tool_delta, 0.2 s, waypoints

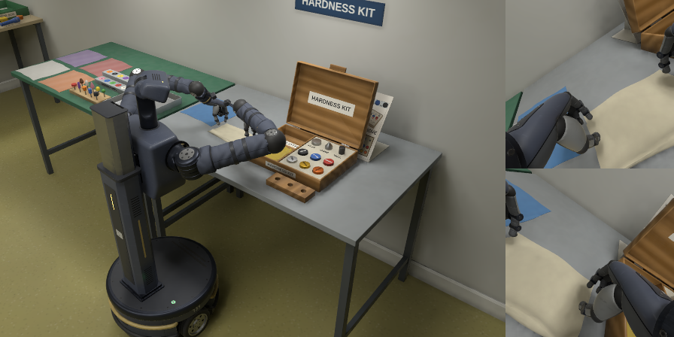R -19 1081 1945, -9 99 7, 66 0 75, 17, tips 15 24 125, 15 69 126, 6 43 75, -10 41 66, -21 39 60. L -165 1080 2088, 12 98 -13, -73 -1 -69, 16, tips 15 -25 125, 15 -69 126, 6 -44 74, -10 -40 67, -21 -40 59. Base. Camera 1123, -1 55 84, 100 1 0

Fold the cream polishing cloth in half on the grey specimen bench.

R498518503501499500501t500500500i500500500m500501500r500500500l500500500 L500481503501501499501t500500500i500500500m500500500r500500500l501500499 B500500500
